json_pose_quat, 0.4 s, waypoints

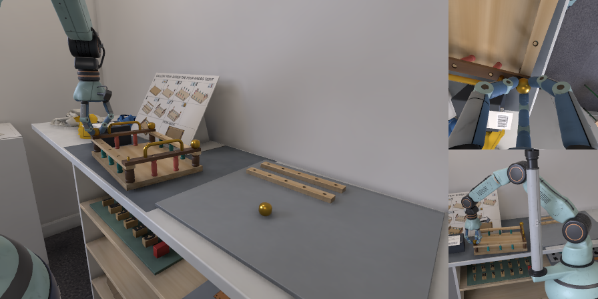R 316 486 93, 0 1 -100, -94 35 0, 21, tips 0 -18 146, 16 9 146, -16 11 147. Base. Camera 33 -362 284, 69 66 -30, 70 -71 3
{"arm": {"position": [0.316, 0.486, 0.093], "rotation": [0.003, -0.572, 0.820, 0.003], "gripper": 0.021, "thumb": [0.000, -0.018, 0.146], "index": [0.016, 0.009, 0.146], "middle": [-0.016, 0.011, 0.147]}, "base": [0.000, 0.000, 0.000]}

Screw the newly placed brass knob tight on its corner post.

{"arm": {"rotation": [0.003, -0.160, 0.987, 0.004], "gripper": 0.006, "thumb": [0.000, -0.009, 0.142], "index": [0.006, 0.004, 0.141], "middle": [-0.007, 0.001, 0.141]}}
